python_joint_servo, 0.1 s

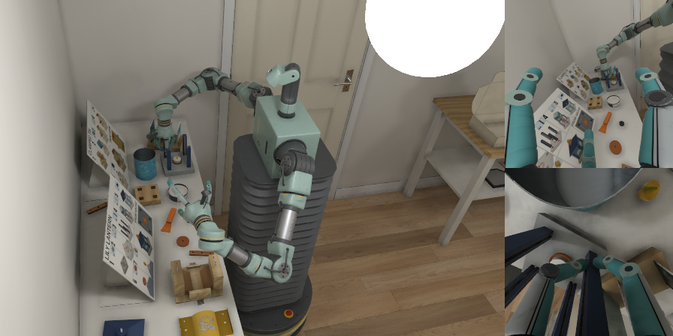R joints 65 67 -80 100 -128 93 -87, 442 -415 79, 0 3 -100, 3 -100 -3, 12, tips 0 -11 145, 14 8 146, -14 8 146. L joints 24 44 4 110 -83 89 -149, 441 203 368, 17 -98 -7, -96 -18 22, 142, tips 0 82 147, 71 -41 147, -71 -41 147. Torso joints 460. Base. Camera 625 1348 1491, -26 -72 -65, -96 27 9
right.servo_j([1.128, 1.174, -1.393, 1.738, -2.240, 1.620, -1.516])
right.gripper.move(0.012)
right.move_thumb(0.000, -0.011, 0.145)
right.move_index(0.014, 0.008, 0.146)
right.move_middle(-0.014, 0.008, 0.146)
left.servo_j([0.427, 0.762, 0.065, 1.924, -1.450, 1.546, -2.603])
left.gripper.move(0.142)
left.move_thumb(0.000, 0.082, 0.147)
left.move_index(0.071, -0.041, 0.147)
left.move_middle(-0.071, -0.041, 0.147)
torso.move(0.460)
base.move(0.000, 0.000, 0.000)

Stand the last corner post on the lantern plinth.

right.servo_j([1.121, 1.172, -1.393, 1.735, -2.241, 1.611, -1.513])
right.gripper.move(0.000)
right.move_thumb(0.000, -0.005, 0.143)
right.move_index(-0.006, 0.004, 0.135)
right.move_middle(0.006, 0.003, 0.135)
